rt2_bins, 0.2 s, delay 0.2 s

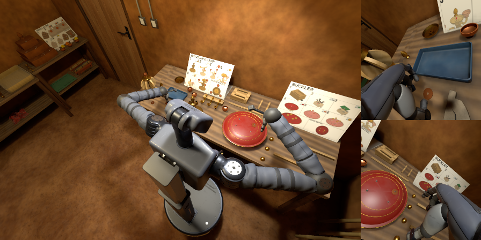R 470 -240 312, 0 0 -100, 100 0 0, 61, tips 15 -5 124, 15 98 126, 6 44 75, -10 40 66, -21 39 59. L 477 562 66, 0 -1 -100, -71 -70 0, 29, tips 16 -16 107, 16 -77 108, 6 -43 74, -10 -40 66, -22 -39 60. Base. Camera -213 -275 1165, 41 44 -80, 60 -79 -12

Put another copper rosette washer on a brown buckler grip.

0 128 128 128 128 128 128 93 128 128 128 128 128 128 128 128 128 128 128 128 128 128 128 128 131 124 128 128 130 177 128 128 128 128 128 128 128 128 128 128 128 128 128 128 128 128 128 128
